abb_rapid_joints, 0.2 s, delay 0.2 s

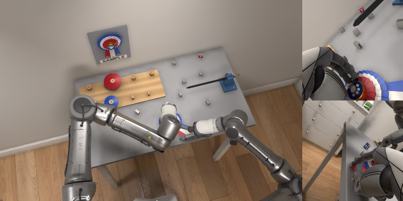R joints 36 61 -33 122 108 -64 -44, 501 -167 -8, -2 25 -97, -9 96 25, 0, tips 27 86 102, 31 118 131, 6 44 70, -10 40 63. L joints 86 32 -85 123 50 -95 116, 558 -46 39, 0 0 -100, -100 -9 0, 51, tips 13 -17 134, 26 -84 135, 7 -84 135, -11 -43 71. Torso joints 570. Base. Camera 55 -12 1328, 42 5 -91, 9 -100 -1
T_ROB_R: MoveAbsJ [35.7,61.5,-32.8,121.8,107.5,-63.8,-43.8], vmax, fine, tool0;
T_ROB_R: g_MoveTo 0.0;
T_ROB_R: Set_thumb [27.2,85.5,102.2];
T_ROB_R: Set_index [30.8,118.5,130.7];
T_ROB_R: Set_middle [5.6,43.8,70.3];
T_ROB_R: Set_ring [-10.4,40.5,63.0];
T_ROB_L: MoveAbsJ [86.1,31.7,-85.0,123.1,49.7,-95.0,115.7], vmax, fine, tool0;
T_ROB_L: g_MoveTo 50.7;
T_ROB_L: Set_thumb [13.1,-17.1,133.9];
T_ROB_L: Set_index [26.1,-83.7,135.0];
T_ROB_L: Set_middle [7.0,-84.3,134.9];
T_ROB_L: Set_ring [-10.6,-43.4,71.5];
Set_torso [570.5];
Set_base [0.0,0.0,0.0];

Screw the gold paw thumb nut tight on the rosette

T_ROB_R: MoveAbsJ [35.7,61.5,-33.0,121.9,107.3,-63.8,-43.6], vmax, fine, tool0;
T_ROB_R: Set_thumb [27.0,86.1,102.9];
T_ROB_R: Set_index [30.2,115.5,131.6];
T_ROB_R: Set_middle [5.7,43.3,69.0];
T_ROB_R: Set_ring [-10.5,40.4,63.5];
T_ROB_L: MoveAbsJ [86.2,31.7,-85.0,122.9,49.6,-94.6,115.1], vmax, fine, tool0;
T_ROB_L: g_MoveTo 31.9;
T_ROB_L: Set_thumb [15.3,-28.1,133.9];
T_ROB_L: Set_index [26.1,-73.1,135.0];
T_ROB_L: Set_middle [7.0,-73.1,134.9];
T_ROB_L: Set_ring [-10.6,-43.4,71.6];
Set_base [-0.1,0.1,0.0];
